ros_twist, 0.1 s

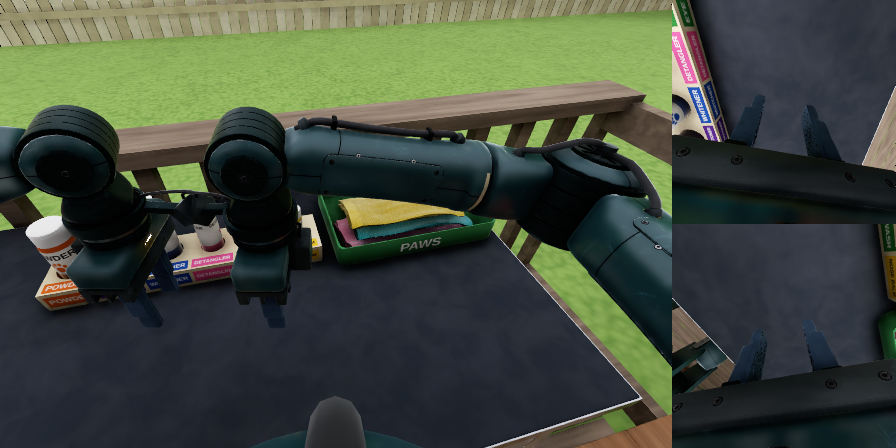R 353 70 136, 0 0 -100, 100 -1 0, 42. L 354 221 137, -1 1 -100, -100 0 1, 43. Base. Head 0 42. Camera 113 0 482, 74 0 -67, 0 -100 0

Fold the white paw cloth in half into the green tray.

right_twist: {linear: {x: 0.000, y: 0.000, z: 0.000}, angular: {x: 0.00, y: 0.00, z: 0.00}}
right_gripper: {position: 0.042}
left_twist: {linear: {x: 0.000, y: 0.000, z: 0.000}, angular: {x: 0.00, y: 0.00, z: 0.00}}
left_gripper: {position: 0.043}
cmd_vel: {linear: {x: -0.018, y: 0.120}, angular: {z: 0.06}}
head: {pan: 0.00, tilt: 0.00}
